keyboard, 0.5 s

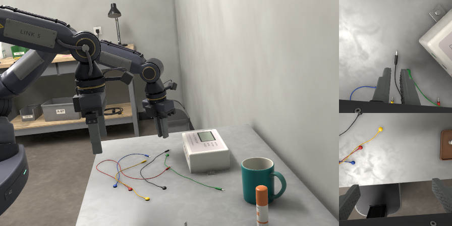R -198 297 865, 0 100 0, 8 0 -100, 110. L -64 421 1229, 6 100 7, 70 1 -71, 14. Camera 491, -3 27 96, 100 10 0

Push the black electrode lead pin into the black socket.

L> d2 f16 w1 q1
